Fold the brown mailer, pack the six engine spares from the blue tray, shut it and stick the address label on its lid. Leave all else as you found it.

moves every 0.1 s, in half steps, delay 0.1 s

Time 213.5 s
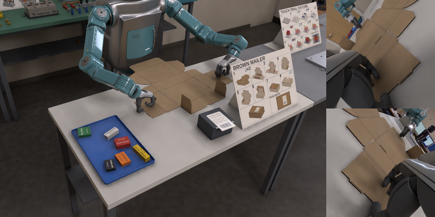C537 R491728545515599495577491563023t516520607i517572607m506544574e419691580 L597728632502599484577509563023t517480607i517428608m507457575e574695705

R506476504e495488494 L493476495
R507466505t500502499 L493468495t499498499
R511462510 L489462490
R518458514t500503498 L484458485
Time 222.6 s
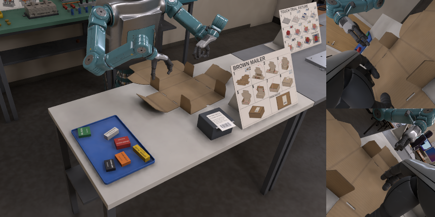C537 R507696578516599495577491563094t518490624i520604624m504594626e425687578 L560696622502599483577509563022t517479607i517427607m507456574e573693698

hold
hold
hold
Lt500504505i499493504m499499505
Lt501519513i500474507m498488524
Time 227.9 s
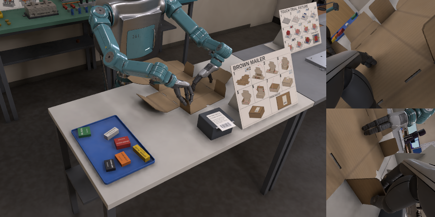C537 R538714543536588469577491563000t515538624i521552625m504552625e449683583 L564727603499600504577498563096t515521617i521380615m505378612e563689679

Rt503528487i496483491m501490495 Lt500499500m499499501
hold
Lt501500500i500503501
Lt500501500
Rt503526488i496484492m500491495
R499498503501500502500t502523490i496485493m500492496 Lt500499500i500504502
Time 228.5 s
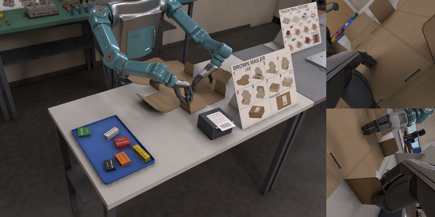C537 R538713543536588469577491563000t516539624i523551625m505551625e449683583 L564727603499600504577498563096t515521617i521380615m505377612e563689679

R495492507504500503500t502522491i497486494 Lt500497502i500505503m499500502
R491486513506500504500t503520492i501487495 Lt500496502
R488484517507500505500t503520492i502488495m500493497
R485486520508500507500t503519492i501489495 Lt500497501
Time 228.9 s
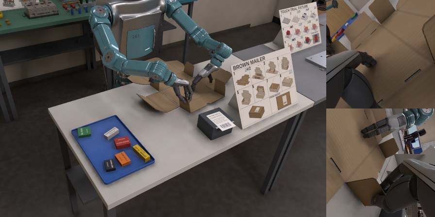C537 R536711546534589471577491563000t515538624i521551625m505551625e447683582 L564727603499600504578498563096t515521617i521380615m506377612e563689679

R484488523508498507500m500494497
R483488526510498506500i500490495
R481490529510498506500 Lt501499501
R478498533510498506500t503519493
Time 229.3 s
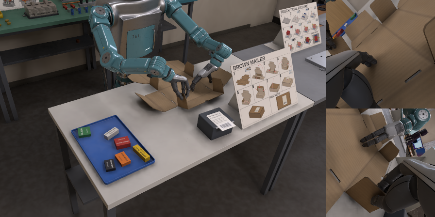C537 R533709550530592475577492563000t515538624i521551625m504551625e445684581 L564727603499600504578498562096t514520617i523380615m506376612e563689679

R479502530511498508500 Li498505502
R487506519t505518493 Lt501499500
hold
Lt501498501
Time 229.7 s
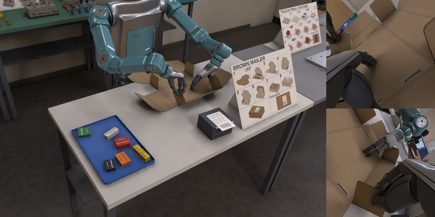C537 R528708556527594480577491563000t513538624i522551625m504551625e441686581 L564727603500600504578498562096t514520617i522380615m506376611e563689679

Lt501496501i499506503
R499506503 Lt501496502i499507503m498503502
R494510510504500505500
R488512517507500505500t507518493m500495498e486504498
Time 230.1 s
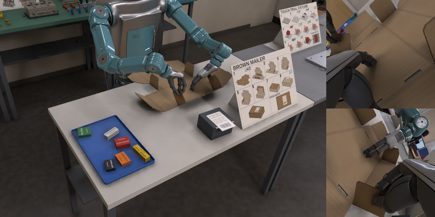C537 R528708557526595481577491563000t513538624i522551625m504551625e441686581 L564727603500600504578498562096t514520617i522380614m506376611e563689679

R485516520508500507500
R485520520510498506500 Lt501494502i499508504m498503503
R487522519510498506500 Lt502493503
R488524517508498507500 Li499509505m498504503
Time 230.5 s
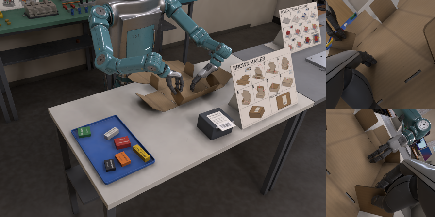C537 R525710561523596486577491563000t514539624i522552625m503551625e438687581 L564727603500600504578497563096t514520618i522379614m506375611e563688679

R488526517508498507500 Lm498504503
R488528517508500507500 Li499508504
R489530514507500505500 Lt501495502
R492530511507498505500 Lt501497501i499507503m498503502
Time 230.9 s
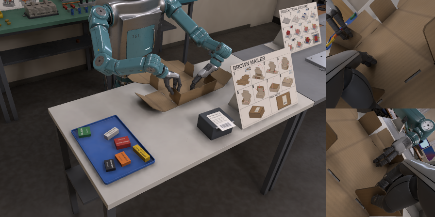C537 R522714565520597490577491563000t516539624i522552625m503551625e436690582 L564727603500600504578497563096t514519618i522379615m506375612e563688678

R496522506
Rt503513495i499491496m501496498 Lt502498501i499506503
R504502494500500500500t501504499i499497499m500498500
R508494489497500499500t500499500i500501500m500501500
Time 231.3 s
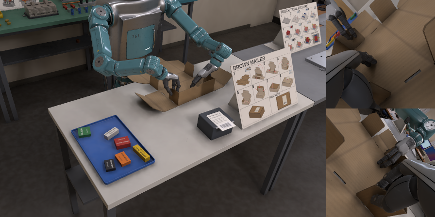C537 R521715566519598491577491563000t516539624i522552625m504552625e436690582 L564727603500600504578498562096t514520618i522379615m506375611e563688678

R508496489t500499500i500501500m500501500
R506502495500500500500t500498500i500502500m500502499
Rt500498500i500502500m500502500
Rt500494500i500506500m500507500
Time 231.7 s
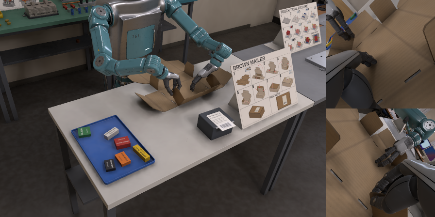C537 R522714565519598490577491563003t516537624i522554625m503554625e437689582 L564727603500600504578498562096t514520618i522379615m506375611e563688678

Rt500489500i500512500m500513500
Rt500488500i500513500m500513500
Rt500493500i500510500m501510500
hold
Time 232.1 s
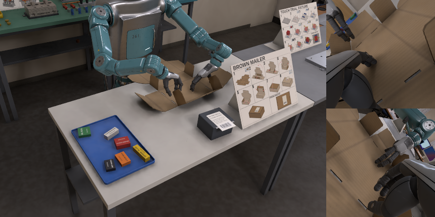C537 R522714565520598490577491563028t516525624i522568625m504568625e437690582 L564727603500600504578497562096t514520618i522379615m506375611e563688678

hold
R496502502t499498500i499502500m500502500
R476496529504502500500m500501500
R452488558508502498500
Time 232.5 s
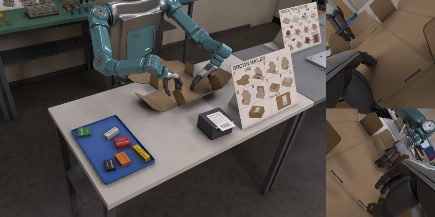C537 R520713567520598491577490563033t515523624i521571625m504571625e434691582 L564727603500600504578498562096t514520618i522379615m506375611e563688678

R439484571510502497500
R437484572510502497500
R436486570510502497500
R438488565511502499500
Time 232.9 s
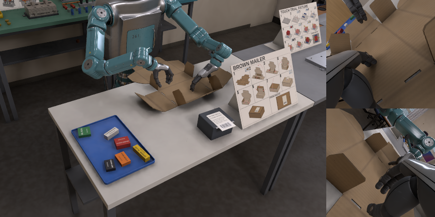C537 R506710583522597496578485560033t515523624i521571625m504571625e418697584 L564727603500600504578498562096t514520618i522379615m506375611e563688678

R460492541
hold
hold
hold
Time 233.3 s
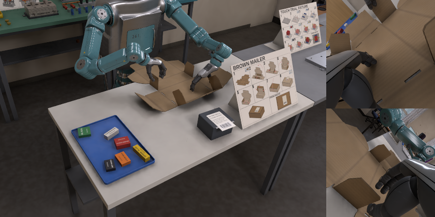C537 R501708589522598499578483560033t515523624i521571625m504571625e412698585 L564727603500600504578498562096t514520618i522379615m506375611e563688678

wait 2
R503504496
R504504494
R505504496
hold
